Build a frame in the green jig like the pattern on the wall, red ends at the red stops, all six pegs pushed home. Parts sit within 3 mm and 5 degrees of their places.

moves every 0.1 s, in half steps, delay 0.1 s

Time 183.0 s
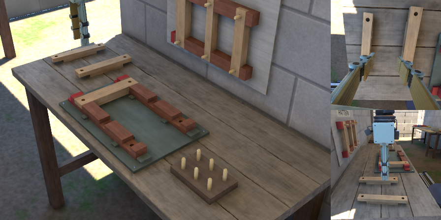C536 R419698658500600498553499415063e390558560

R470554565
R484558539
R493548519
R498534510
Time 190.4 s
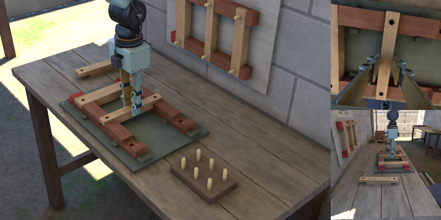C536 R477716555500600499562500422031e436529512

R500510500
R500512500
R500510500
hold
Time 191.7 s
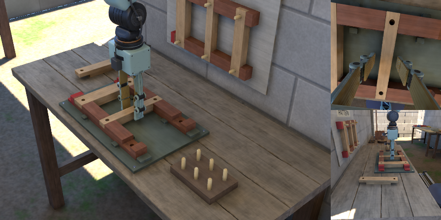C536 R477716555500600500563500422063e436528512

R491456520500502500500
R483456545
R472464573
R464478594500502500500
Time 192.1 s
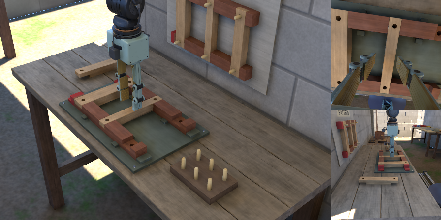C536 R475708559500600500562500421062e432525511

R459492605
R459498605
R461500606502502500500
R459502607
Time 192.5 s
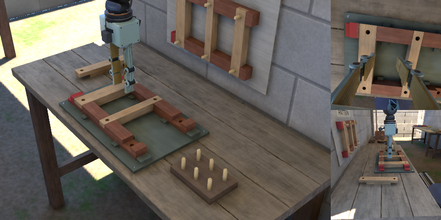C536 R467705580500600499561499421062e424528522

R459502605504502501500
R459502605504502501500
R461502606
R461502606504502499500
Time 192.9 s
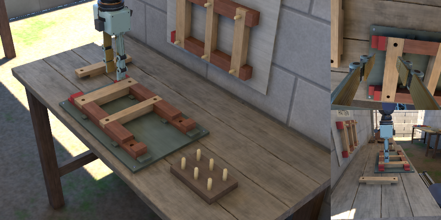C536 R458705605500600498559499420062e415538536

R459502605504502499500
R459502605504502501500
R462508604504502501500
R463514598
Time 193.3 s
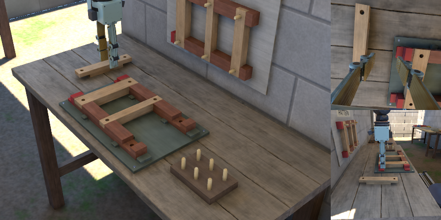C536 R449705627500600498558499419062e409548547

R470524581504502499500
R478530563
R489530536
R496526517
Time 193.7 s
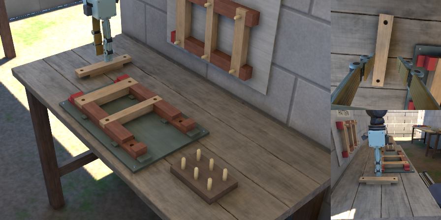C536 R443710643500600498557498418062e406559555

hold
hold
R500500498
hold
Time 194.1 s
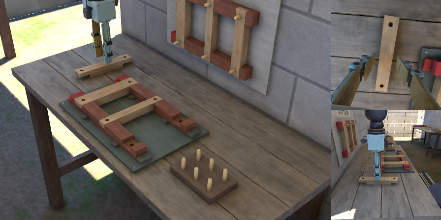C536 R443712644500600500557500418062e406560555

hold
hold
R500510500
R500522500
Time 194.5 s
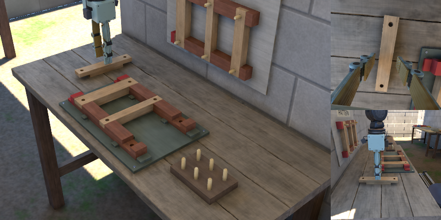C536 R443713644500600500557500418062e406560555

R500536500
R500540500
R500536500
R500524500
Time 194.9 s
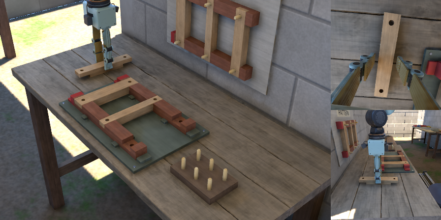C536 R443721644500600500557500418062e407565557

hold
R500502500
hold
hold
R500500500500500500460
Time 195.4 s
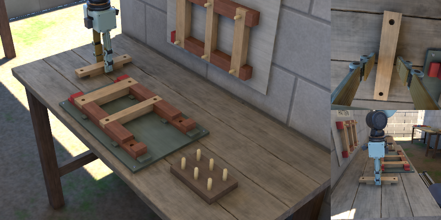C536 R443722644500600500557500418063e407565558

R500500500500500500460
R500500500500500500460
R500500500500500500460
R500500500500500500490
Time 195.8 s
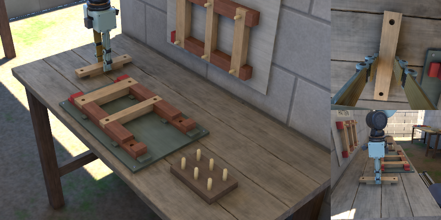C536 R443722644500600500557500418041e407565558

R500500500500500500490
R500496500500500500490
R500486500
R500470498
R504452493
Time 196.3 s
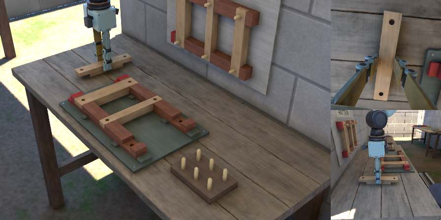C536 R443720644500600500557500418041e407565557

R513440472
R526436445
R538448421
R546466404498498501500
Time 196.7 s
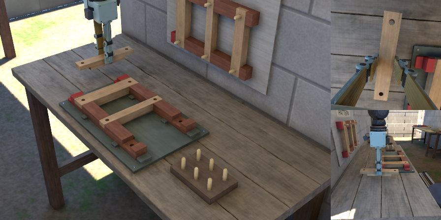C536 R448707634501600501557501418041e409550548

R550488397
R550496397
R548498397496498501500
R549500395
